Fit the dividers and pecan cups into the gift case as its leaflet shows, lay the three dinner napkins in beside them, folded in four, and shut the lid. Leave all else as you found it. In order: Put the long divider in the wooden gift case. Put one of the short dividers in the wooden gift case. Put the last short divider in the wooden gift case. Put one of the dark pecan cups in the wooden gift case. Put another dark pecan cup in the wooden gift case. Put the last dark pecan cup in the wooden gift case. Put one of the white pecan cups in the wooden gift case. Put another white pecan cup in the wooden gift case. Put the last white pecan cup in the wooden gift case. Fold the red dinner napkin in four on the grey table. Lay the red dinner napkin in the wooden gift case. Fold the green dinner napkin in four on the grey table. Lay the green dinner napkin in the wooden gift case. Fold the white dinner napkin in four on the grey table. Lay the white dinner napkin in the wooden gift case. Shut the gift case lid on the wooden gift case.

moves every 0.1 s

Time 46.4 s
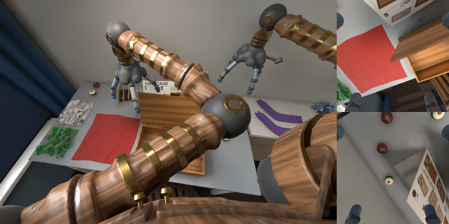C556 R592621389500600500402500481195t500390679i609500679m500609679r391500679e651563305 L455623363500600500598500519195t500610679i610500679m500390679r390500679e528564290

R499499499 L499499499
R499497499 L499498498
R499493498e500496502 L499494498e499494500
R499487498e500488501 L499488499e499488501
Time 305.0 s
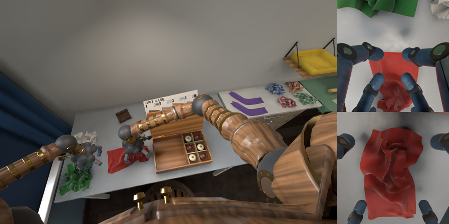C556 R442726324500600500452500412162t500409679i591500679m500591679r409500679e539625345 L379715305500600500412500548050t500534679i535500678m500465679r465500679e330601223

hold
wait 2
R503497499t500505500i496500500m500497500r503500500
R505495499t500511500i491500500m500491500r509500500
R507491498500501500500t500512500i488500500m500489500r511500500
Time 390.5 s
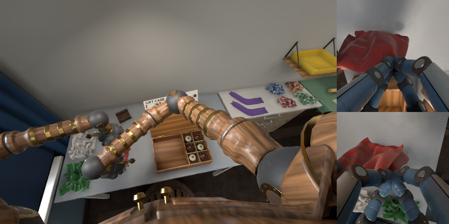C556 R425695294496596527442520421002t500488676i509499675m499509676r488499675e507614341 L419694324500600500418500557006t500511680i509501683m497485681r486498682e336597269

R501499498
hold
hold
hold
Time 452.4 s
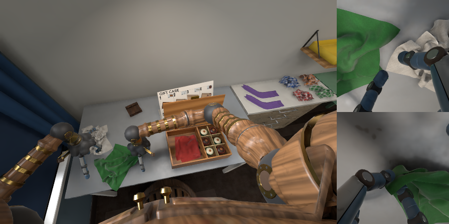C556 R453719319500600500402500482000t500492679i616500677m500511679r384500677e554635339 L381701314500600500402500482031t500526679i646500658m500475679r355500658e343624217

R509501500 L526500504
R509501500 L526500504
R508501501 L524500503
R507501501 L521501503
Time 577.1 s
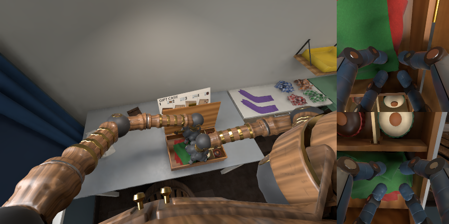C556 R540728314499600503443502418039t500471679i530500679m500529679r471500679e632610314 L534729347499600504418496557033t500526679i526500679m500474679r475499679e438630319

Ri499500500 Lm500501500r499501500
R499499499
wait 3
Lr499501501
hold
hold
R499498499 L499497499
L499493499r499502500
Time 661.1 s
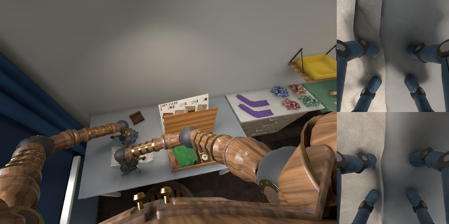C556 R428762305500600500443500418080t500450679i550500679m500550679r450500679e524651315 L420762352500600500418500557069t500545679i545500679m500456678r455500679e366626291

R501502499t500504500i496500500m500496500r504500500 Lt500495500i496499501m500503501r504500500
R501502500t500505500i495500500m500495500r505500500 L500502498t500494500i495500501m500504501r505500500
R501502501t500505500i494500500m500495500r505500500 L500502497t500494500i495500500m500505500r505500500
R501502502t500505500i495500500m500495500r505500500 L501502497t500494500i494500500m501505500r506500500
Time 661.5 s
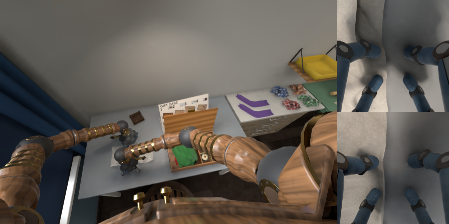C556 R428762306500600500443500418070t500455679i546500679m500545679r454500679e524651315 L420762352500600500418500557058t500538679i541501679m499460679r460500679e366626291

R501502502t500505500i495500500m500495500r505500500 Lt500494500i494499500m501505500r506500500
R502502502t500505500i495500500m500495500r505500500 L501502497t500494500i495499500m501505500r506500500
R502502502t500505500i495500500m500495500r505500500 L501502497t500494500i495500500m501505500r506500500
Rt500505500i495500500m500495500r505500500 L502502497t500494500i495500500m500504500r506500500
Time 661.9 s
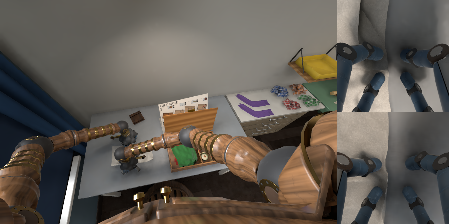C556 R428762307500600500443500418057t500462679i541501679m500539679r459500679e524650315 L420762351500600500418500557044t500530679i535500679m500467678r468500679e365626291

R501502501t500505500i495499500m500495500r505500500 L502502497t500494500i496500501m500504501r506500500
R501502502t500505500i495499500m500495500r505500500 L502502497t500494500i496500501m500504501r506500500
Rt500505500i495500500m500495500r505500500 L501502497t500494500i496499501m501504501r506500500
R502502501t500505500i495500500m500495500r504500500 L501502497t500494499i495499500m501505500r506500499
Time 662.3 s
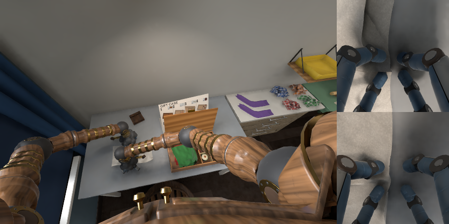C556 R428762308500600500443500418046t500468679i535500679m500533679r464500679e523650315 L420762350500600500418500557031t500522679i529501679m499472679r475500679e365626290

R502502501t500505500i495500500m500495500r505500500 L501502497t500494499i495499500m501505500r506500499
R501502501t500505500i495500500m500495500 Lt500495500i495499500m501505500r506500500
R501502501t500505500i495500500m500495500r505499500 L501502498t500496500i496499500m501504500
R501502501t500505500i495500500m500495500r505499500 L501502497t500496500i496500500m500504500r505500500
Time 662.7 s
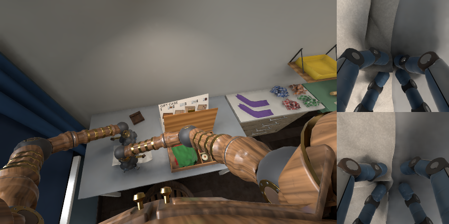C556 R427762309500600501443500418034t500474679i529500679m500527679r469501679e523650315 L421762349500600500418500557018t500516679i523500678m500478678r481500679e365626290

R502502501t500505500i495500500m500495500r505499500 L501501497t500495500i496500501m500504501r506500500
R502502501t500505500i495500500m500495500r505500500 L501501497t500495500i496500501m500504501r505500500
R501502501t500505500i495500500m500495500r505500500 L501502497t500495500i496499500m501504500r506500499
R501502501t500505500i495500500m500495500r505500500 L501502497t500495500i495499500m501505500r506500499e501499502
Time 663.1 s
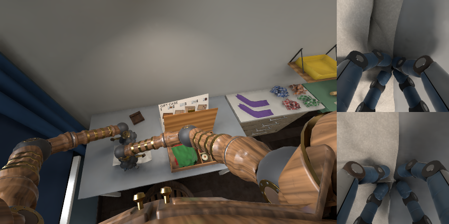C556 R427762310500600501443500418022t500480679i523500679m500521679r474501679e523650316 L421762348500600500418500557008t500511679i518501679m499483679r486500679e364627289

R501502501t500505500i495500500m500495500r505499500 L501502497t500495500i495499500m501505500r506500500
R501502501t500505500i495500500m500495500r505499500 L501502497t500494499i495499500m501505500r507500499
R501502501t500505500i495500500m500495500r505499500 L500503496t500492500i494499500m501500500r509500500
R501502501t500505500i495500500m500495500r505499500 L500503496t500492499i493499499r510499499
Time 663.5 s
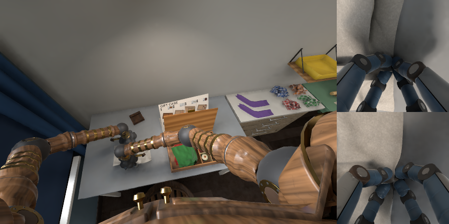C556 R427762311500600500443500418010t500486679i518500679m500516679r480501679e523649316 L421761347500600501418499557006t500509683i514500680m500483680r488500683e363626289

R501502501t500505500i495500500m500494500r505499500 L501504495i492500499r511500498
R501502502t500505500i494500500m499494500r505499500 Li492500499
Rt500506499i494499499m499493499r506499499 Li490500500r510500496
R502503502t500501499m499497499r507499499 Li489500498
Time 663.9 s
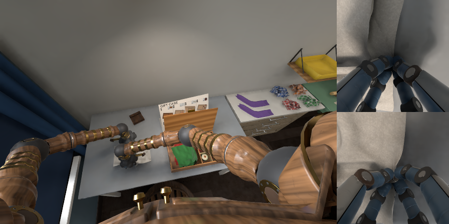C556 R427761312500600500443500418005t500488681i516500681m501513681r483501680e522649317 L421761347500600501418499557009t500511684i510501683m499482680r489500684e363626289

Ri497499498r508499499 Lt500487494i489500493m501509496r515500493
Rt500505497i494500497m499494497r504499497 Lt500480490i482499486m501518490r524500487
Rt500511495i486500493m499486493r511499493 Lt500474486i474499480m501525485r533500481
Rt500517492i478500488m499478487r519499488 Li472500480
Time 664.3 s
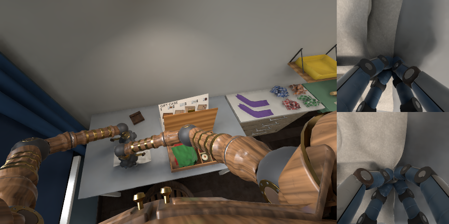C556 R427761312500600500443500418005t500489680i515501680m500513681r485501679e523649316 L421761347500600501418499557004t500508683i511500681m499485679r491499683e363626289

Rt500520489i473500484m499473483r524499485 L501505497i472500481
hold
hold
R502502500 L501503497
R502500500 L502501497
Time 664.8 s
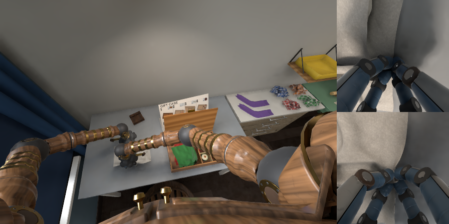C556 R427761312500600500443500418004t500489680i515501680m500513681r486502679e523649316 L421761347500600501418499557003t500508683i511500681m499485679r491498683e363626289

R502496500 L502497497
R501491500 L501492498i472500482
R501488500 L501487499
R501486499 L501485499
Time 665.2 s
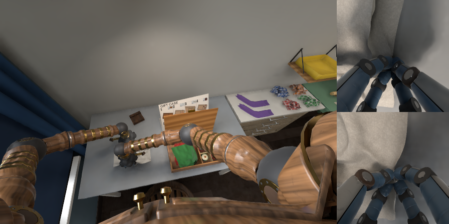C556 R427757312500600500443500418004t500489680i515501680m500513681r486502679e524649317 L421757346500600501418499557003t500508683i511500681m499485679r491497683e362624288

R501485499 L501485499
R501485499 L501486500
R501486499 L501486500
R502486499 L501486499
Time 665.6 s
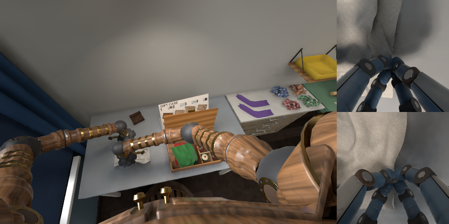C556 R427751312500600500443500418004t500490680i515501680m500513681r486502679e526648319 L421751346500600501418499557003t500508683i511500681m499485679r491497683e359621288

R501487499 L501487499
R501490500 L501489499
R501493499e497495505 L501492499
R501495499e497496505 L501495499
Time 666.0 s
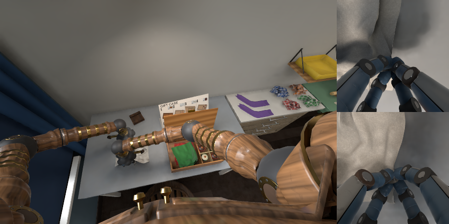C556 R427747312500600500443500418004t500490680i515501680m500513681r486502679e527647321 L421747346500600501418499557003t500508683i511500681m499485679r491497683e357618288

hold
hold
hold
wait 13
R502498499 L501498499
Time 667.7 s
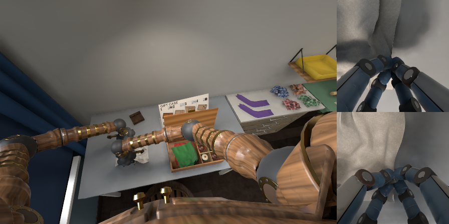C556 R427746312500600500443500418004t500490680i515501680m500513681r486502679e527646321 L421746346500600500418500557003t500508683i511500681m499485679r491497683e357618288

R502496499 L502496499
R503493499 L503493498
R503490498 L503490497
R504487497 L504487497
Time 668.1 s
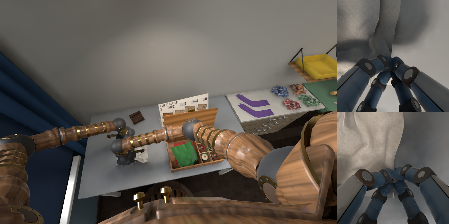C556 R428744311500600500443500418004t500490680i515501680m500513681r486502679e528646322 L422744345500600501418499557003t500508683i511500681m499485679r491497683e356617288

R505485496 L505485497
R506484497 L505483497
R507483496 L507482496
R508483495 L508483495
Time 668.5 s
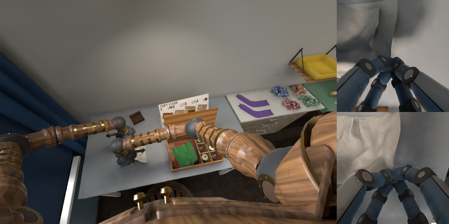C556 R431736310500600500443500418004t500489680i515501680m500513681r486502679e532646324 L424736344500600501418499557003t500508683i511500681m499485679r491497683e354614288

R509483494 L509484494
R510484494 L510485493
R511486494 L512486493
R513487493 L513487493e502495506
